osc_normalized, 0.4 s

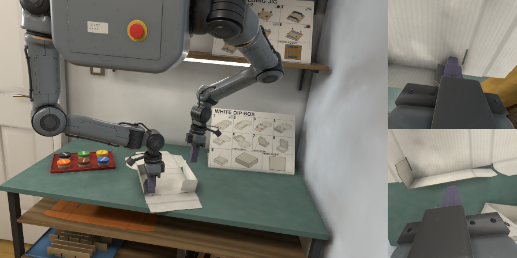R 403 -163 95, -3 7 -100, 91 41 0, 0. L 240 -23 14, 0 0 -100, -91 -41 0, 0. Base. Camera -789 -279 603, 95 10 -30, 13 -99 8

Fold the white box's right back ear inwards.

[0.480, 0.024, -0.125, 0.058, 0.026, 0.003, 0.99, 0.000, 0.000, 0.000, 0.000, 0.000, 0.000, 0.97, 0.000, 0.000, 0.000]
